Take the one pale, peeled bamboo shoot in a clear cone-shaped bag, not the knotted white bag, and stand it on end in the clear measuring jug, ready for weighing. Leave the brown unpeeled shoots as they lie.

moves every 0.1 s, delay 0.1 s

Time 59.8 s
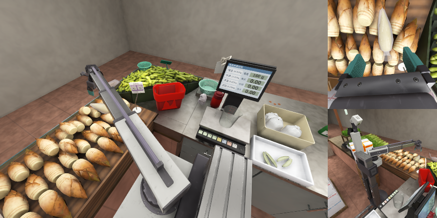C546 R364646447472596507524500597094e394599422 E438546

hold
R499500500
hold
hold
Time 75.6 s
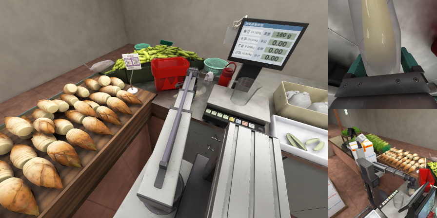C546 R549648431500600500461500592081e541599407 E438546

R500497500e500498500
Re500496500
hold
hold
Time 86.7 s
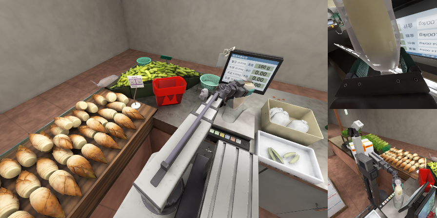C546 R625605398593513536465491593075e564599360 E438546

R500526500e500524500
R499525499e500524499
R499526499e500524500
R500525500e500524500
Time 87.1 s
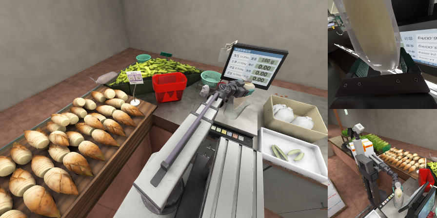C546 R625605398593513536465491593075e564599360 E438546

R500522500e500524500
R500516500e500520500
Re500510500
hold
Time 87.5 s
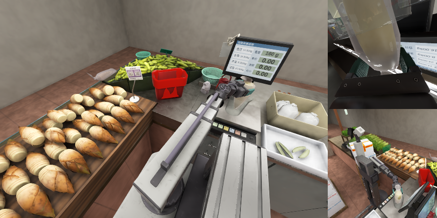C546 R625605398593511536465491593075e564599360 E438546

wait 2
R500500500
hold
R499501499
R499502499
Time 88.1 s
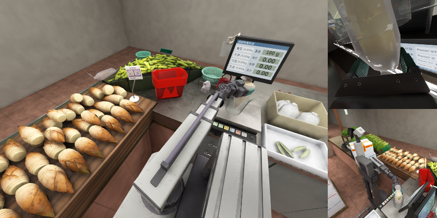C546 R625605398593511536465491593075e564599361 E438546

R499503500e500505500
R500503500e500505500
R500504500e500505500
R500503499e500505500
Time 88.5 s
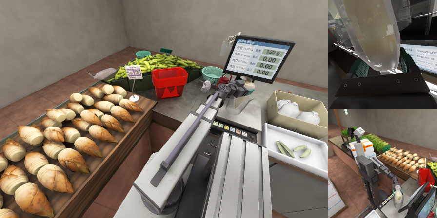C546 R625605398593511536465491593075e564599360 E438546

R500503500e500505500
R500504500e500505500
R500505500e500506500
R499505499e500506500
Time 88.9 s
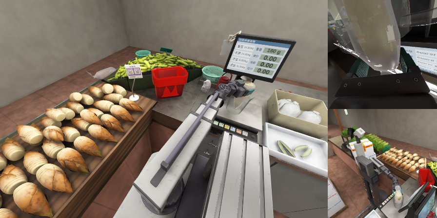C546 R625605398593511536465491593075e564599360 E438546

R499505499e500506500
R500504500e500506500
R500504500e500506500
R500499500e500498500
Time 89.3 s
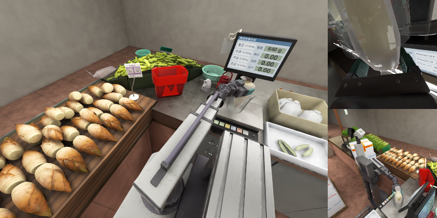C546 R625604398593510536465491593075e564599361 E438546

hold
hold
hold
hold
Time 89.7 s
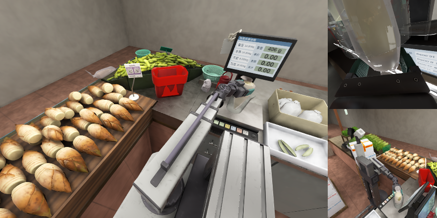C546 R625605398593511536465491593075e564599360 E438546

R500500500500500500519
hold
hold
hold
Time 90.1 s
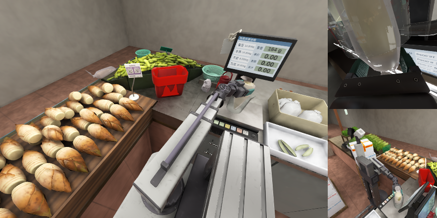C546 R625605398593511536465491593078e564599360 E438546

hold
hold
R496500498
R487500495
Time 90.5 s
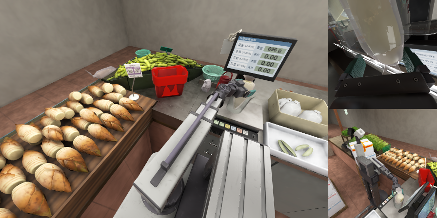C546 R625605398593511536465491593094e564599360 E438546

R476500490
R466500486
R461500484
R458500484
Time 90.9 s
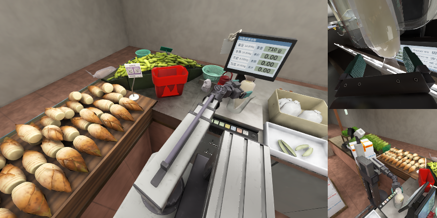C546 R616605394593511536465491593094e557599357 E438546

R462500485
R470500488
R481500492
R491500496
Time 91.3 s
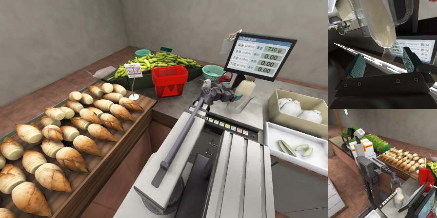C546 R601605389593511536465491593094e543599350 E438546

hold
hold
hold
hold
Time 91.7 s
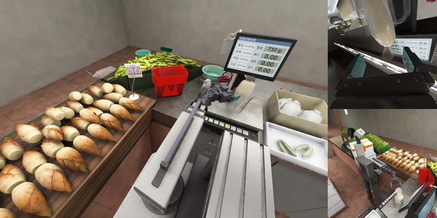C546 R599605388593511536465491593094e541599349 E438546

hold
hold
hold
hold
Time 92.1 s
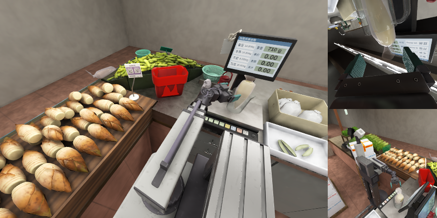C546 R599605388593511536465491593094e541599349 E438546

hold
hold
hold
hold
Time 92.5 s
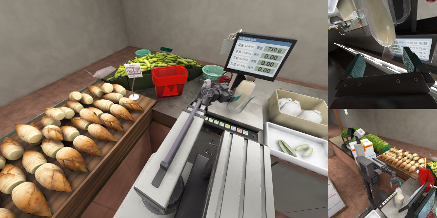C546 R599605388593511536465491593094e541599349 E438546

done
